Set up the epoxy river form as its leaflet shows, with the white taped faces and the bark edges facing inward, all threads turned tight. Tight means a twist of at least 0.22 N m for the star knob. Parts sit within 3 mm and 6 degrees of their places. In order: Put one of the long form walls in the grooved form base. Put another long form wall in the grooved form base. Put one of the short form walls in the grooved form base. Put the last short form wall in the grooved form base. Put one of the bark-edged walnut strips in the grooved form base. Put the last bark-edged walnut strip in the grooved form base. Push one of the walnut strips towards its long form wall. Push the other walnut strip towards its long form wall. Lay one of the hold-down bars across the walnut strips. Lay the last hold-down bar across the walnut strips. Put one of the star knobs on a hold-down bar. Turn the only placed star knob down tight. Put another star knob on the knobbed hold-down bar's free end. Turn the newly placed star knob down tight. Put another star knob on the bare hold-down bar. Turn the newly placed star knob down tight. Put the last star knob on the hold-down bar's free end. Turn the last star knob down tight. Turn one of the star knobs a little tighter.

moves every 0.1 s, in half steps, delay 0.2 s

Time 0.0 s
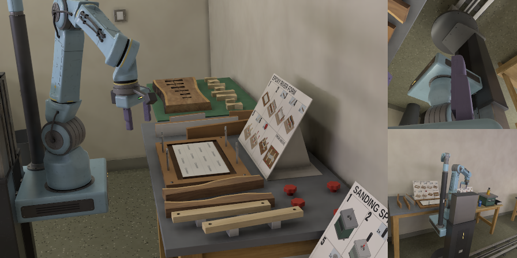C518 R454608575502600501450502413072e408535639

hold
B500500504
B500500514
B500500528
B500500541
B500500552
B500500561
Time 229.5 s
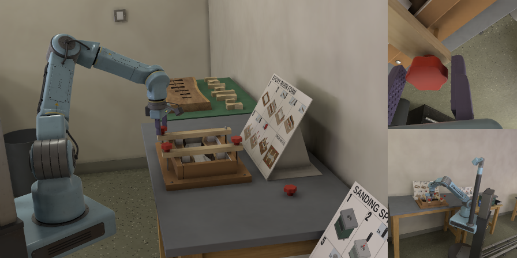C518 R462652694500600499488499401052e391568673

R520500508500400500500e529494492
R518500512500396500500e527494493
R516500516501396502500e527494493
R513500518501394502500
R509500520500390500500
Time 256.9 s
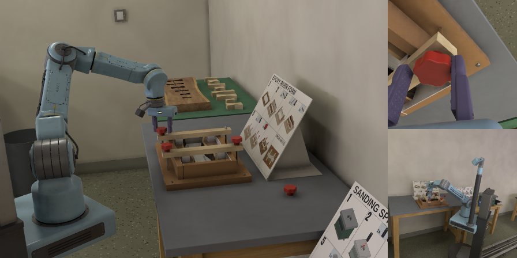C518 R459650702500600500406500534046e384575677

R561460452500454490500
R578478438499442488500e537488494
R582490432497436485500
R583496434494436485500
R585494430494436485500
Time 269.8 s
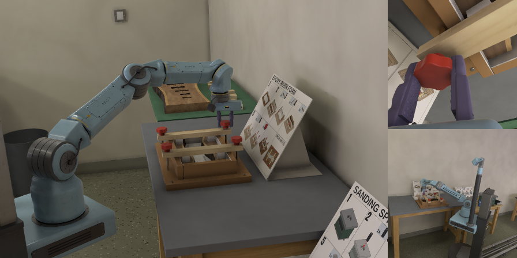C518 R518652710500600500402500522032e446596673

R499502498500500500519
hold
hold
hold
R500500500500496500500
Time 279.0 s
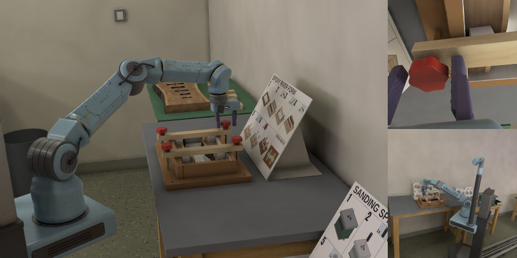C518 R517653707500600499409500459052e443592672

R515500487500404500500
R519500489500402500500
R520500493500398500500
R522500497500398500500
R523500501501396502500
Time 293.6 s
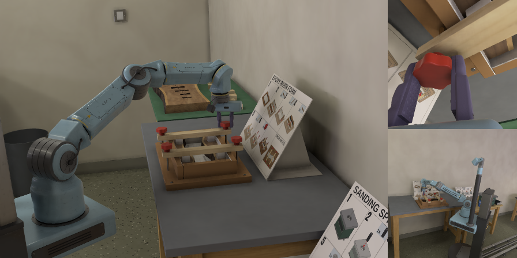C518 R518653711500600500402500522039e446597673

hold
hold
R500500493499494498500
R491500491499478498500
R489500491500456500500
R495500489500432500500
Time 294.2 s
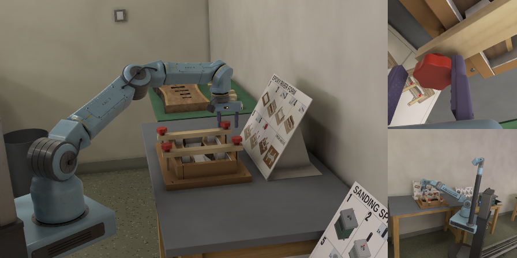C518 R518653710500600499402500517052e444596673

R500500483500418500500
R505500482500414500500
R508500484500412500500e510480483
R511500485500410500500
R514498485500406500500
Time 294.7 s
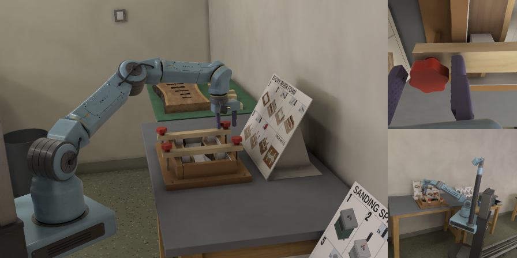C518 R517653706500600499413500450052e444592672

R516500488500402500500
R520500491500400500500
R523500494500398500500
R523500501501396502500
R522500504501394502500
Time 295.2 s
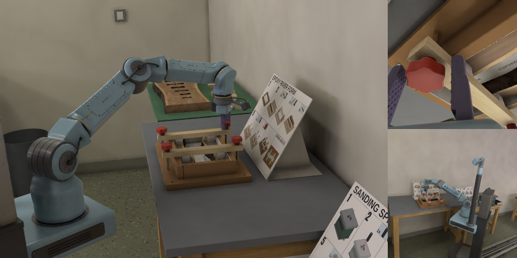C518 R522653703501600500487500401052e449592668

R520500508500392500500
R519500513500388500500
R517502517500386500500
R514502520500384500500
R507500524500384500500
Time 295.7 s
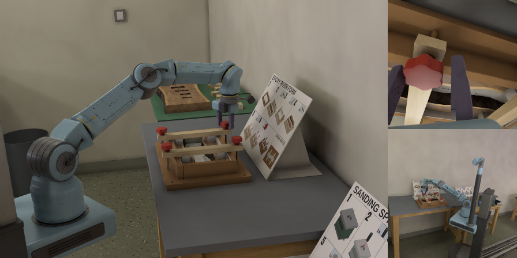C518 R527653705500600500579500439052e457598664

R503500525502388499500
R497500524503392498500
R492500520500396497500
R489500520499398496500
R485500518499398498500
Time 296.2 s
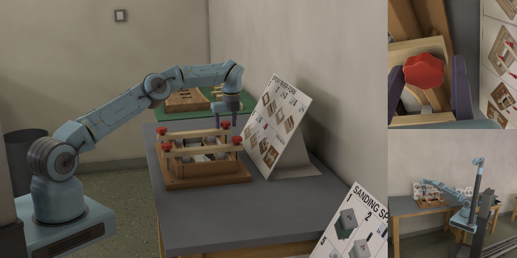C518 R528653711500600502592499540052e461604663

R482498513498398501500
R482500510497400502500
R480500507497406500500
R481500501498412501500
R485498493498428501500
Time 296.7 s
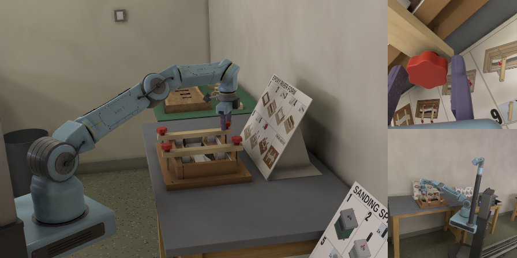C518 R524653715500600501520499598052e459602665

R494502485500452500500
R496500488500474500500
hold
hold
R499500488499476498500e498484494
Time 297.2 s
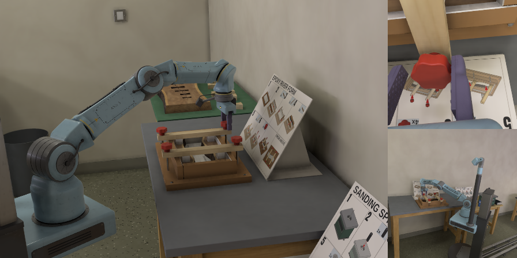C518 R521653714499600500471499596052e455597666

R497500485499454498460
R497500485497468500460
R502500486497490500460
R504500488498500501460
R505500489498502501490
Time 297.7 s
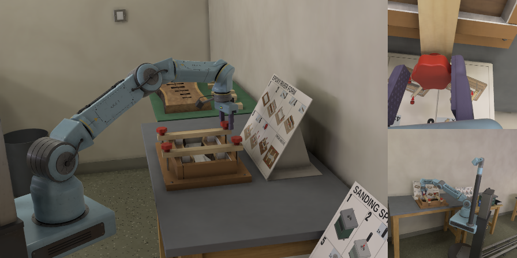C518 R520653714500600500450499586038e454594665

R505500489497502500490
R506500488497510500490
R511500488498542501500
R515500490498576501500
R518500487498592501500
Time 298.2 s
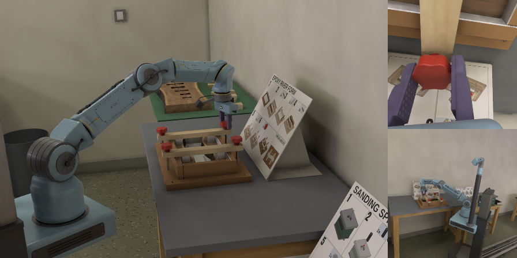C518 R520653714499600501455499589036e455595665

R517500486498594501500
R517500483498596501500
R516500481498598501500
R515500480498598501500
R513500476498600501500
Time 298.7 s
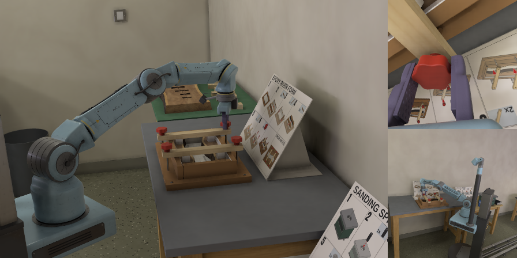C518 R524653714500600501537499593036e458600665

R510500476498606501500
R506500474498606501500
R503500473498610501500
R500500473500610503500
R497500475500610503500
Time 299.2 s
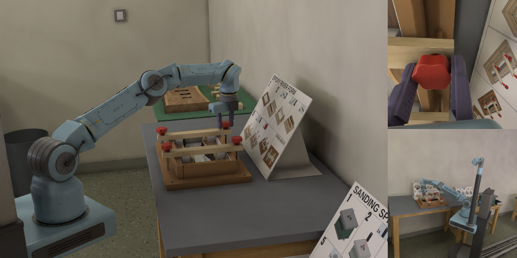C518 R527653710500600501597500522036e458600664

R493500476500612503500
R491500480500612503500
R489500481501610502500
R487500485501610502500
R486500488501608502500
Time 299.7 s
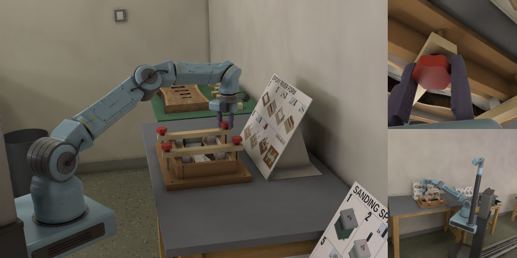C518 R525653706501600500569500427036e453596667

R487500492501604502500
R489500495501602502500
R490500497500594500500
R493500497500582500500
R496500501500574500500
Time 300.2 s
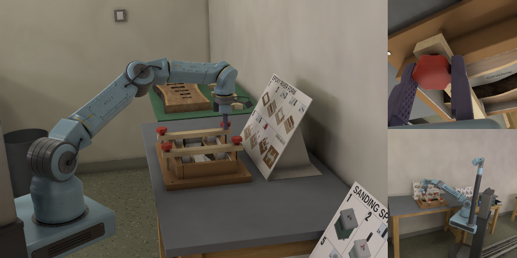C518 R521653705500600500479500402036e448593670

R497500500500572500500
R498500501500574500500
R500500503500574500500
R501500502500574500500
R502500503500574500500
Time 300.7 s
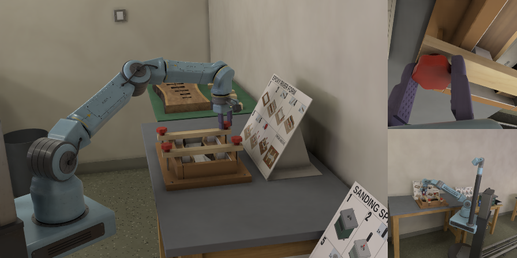C518 R519653707500600500423500437036e446594671

R504500499500556500500
R507500495499530498500
hold
hold
R507500493500508500510
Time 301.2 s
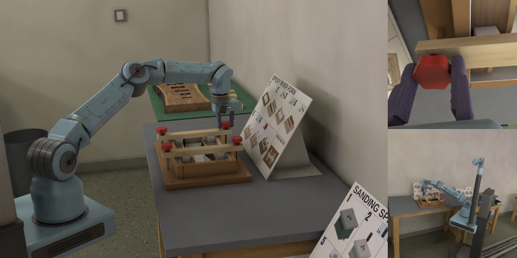C518 R518653708500600500404500473036e445594672

hold
hold
hold
R508498494499504498500
R505492494
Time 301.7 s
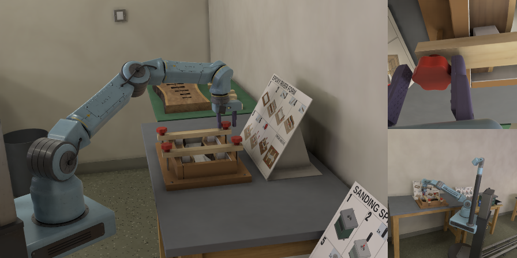C518 R518653708499600500403499475046e445594672

R503480493
R501452494
R492432496500494500506
R461444490500468500500
R430464483500444500500
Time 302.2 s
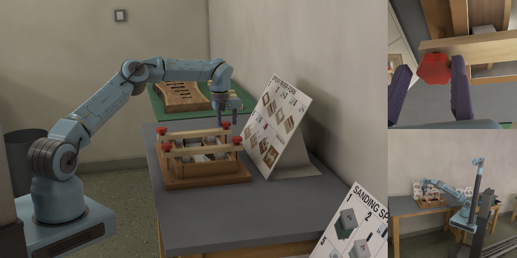C518 R518646707500600500403500476046e445590670

R409480478500430500500e403422502
R408492474500426500500
R403498473500420500500
R398496474499418498500
R396496473499416498500
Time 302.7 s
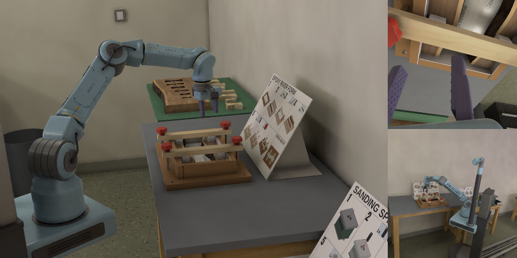C518 R497639701500600500432500427052e421571669

R398496474500416500500
R409500476498424501500
R423504481498438501500
R448518488498456501500
R471534494500476500500
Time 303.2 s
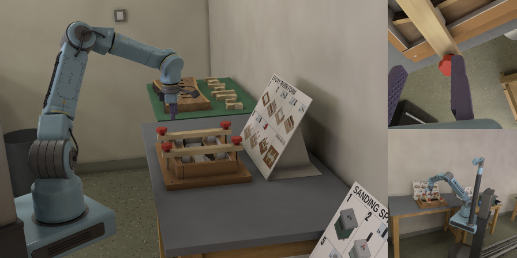C518 R470638694501600500501500400052e401556660

R488544501500490500500
R495546503
R498542504
R500536503
R500522500
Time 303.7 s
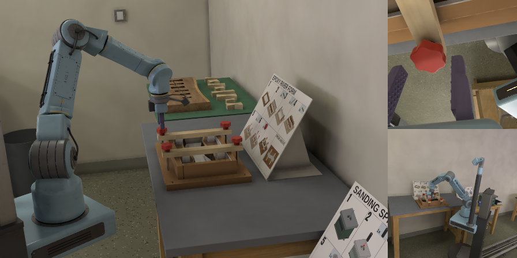C518 R464649693501600500518500402052e400558662

R500508500
hold
hold
R500500510
R497500517500500503460
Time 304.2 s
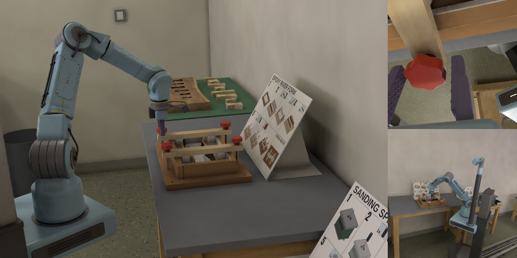C518 R464652693501600500518500402052e400559664

R498500514500500503460
R500500503500500500460
R501500502500500500460
hold
hold
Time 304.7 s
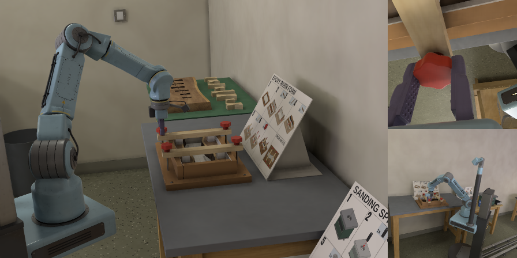C518 R464652696500600500517500402033e400560665

R500500500500504500500
R496500501500534500500
R491500501500566500500
R490502502500576500500
R491502504500574500500
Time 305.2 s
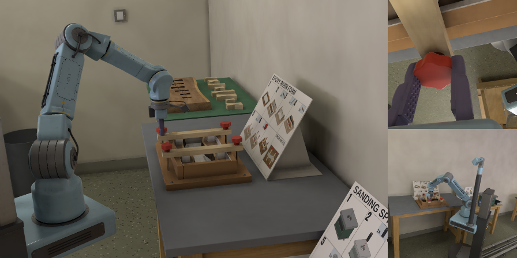C518 R463652696500600500501500400032e398561666

R492502506500572500500
R492502506500570500500
R493500507500570500500
R494500509500572500500
R494500509500572500500
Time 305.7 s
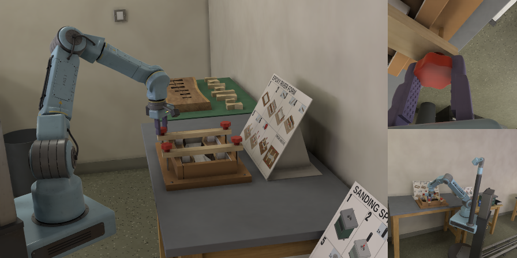C518 R460652697500600500438500421032e394564669

R495500511500568500500
R497500507500542500500
hold
R501500502500506500500
hold
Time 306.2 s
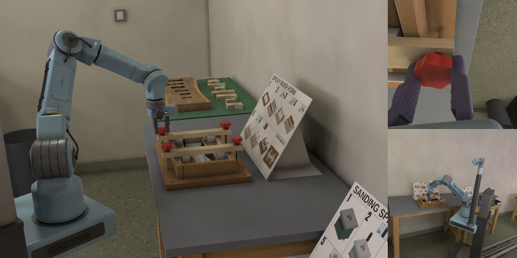C518 R459652698500600500408500460032e391566671

hold
R499500506500530500500
R499500508500552500500
R499500506500538500500
R500500503500516500500
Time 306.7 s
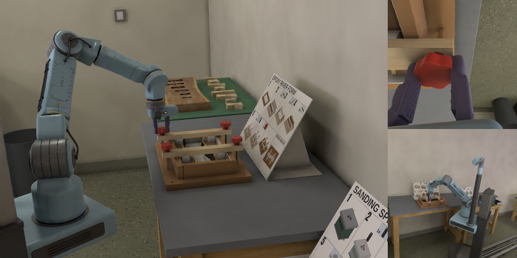C518 R459652699500600500404500474032e390567672

hold
hold
R501500502500504500513
hold
hold
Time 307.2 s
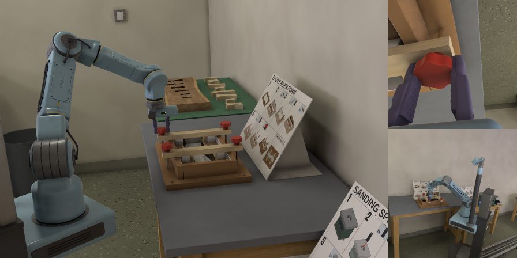C518 R459652699500600500401500484034e390567672

hold
R500498503
R497490502
R497470500
R496444498502500499500
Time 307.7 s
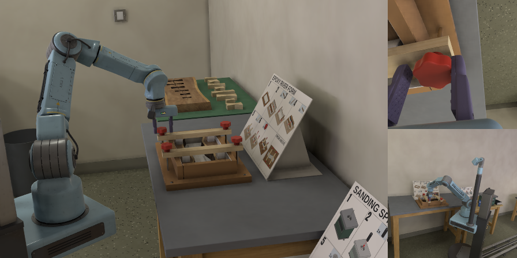C518 R459652700500600500401500486046e390567671

R499422498510500493526
R499410498523500484500
R498408497534500479500
R497414495540500474500
R498434497535500477500
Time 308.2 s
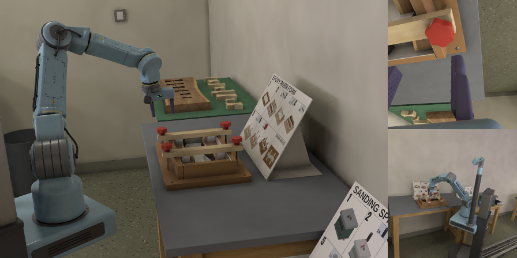C518 R458631699511598516402513487071e383554658

R498456497526500484500
R502476499513500491500
R500490500505500497500
hold
hold
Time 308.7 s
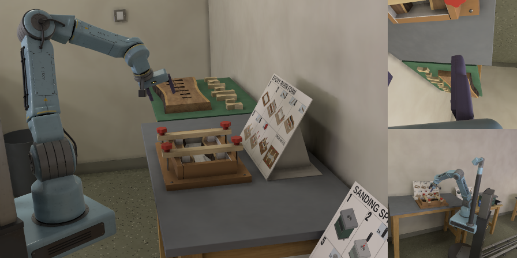C518 R458619699523590536405528491072e377546645

hold
hold
hold
hold
hold
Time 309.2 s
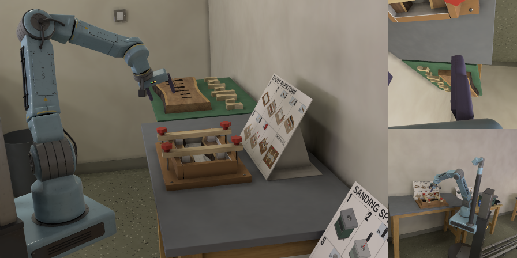C518 R458619699523590536404528491072e377546645

hold
hold
hold
hold
hold
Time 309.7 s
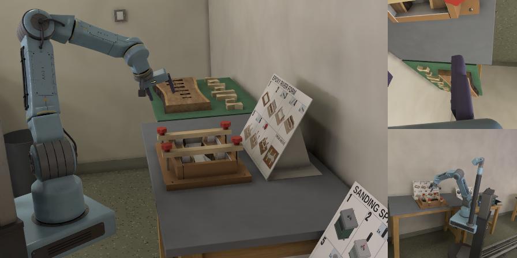C518 R458619699523590536404528491072e377546645

done
